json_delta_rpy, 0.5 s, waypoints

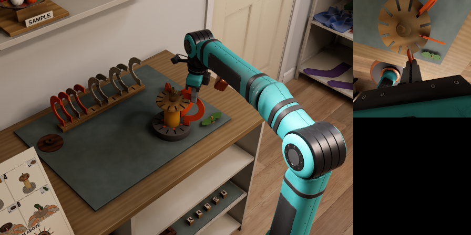R 600 -81 174, 2 1 -100, 61 -79 0, 3. Base. Camera -365 741 1176, 60 -46 -65, -59 -81 3

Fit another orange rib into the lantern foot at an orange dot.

{"arm": {"position": {"x": 0.6, "y": 0.9, "z": -8.8}, "rotation": {"roll": 0.3, "pitch": -0.3, "yaw": -0.5}, "grip": 0.00}, "base": {"forward": -0.1, "left": 0.0, "turn_left": 0.0}}
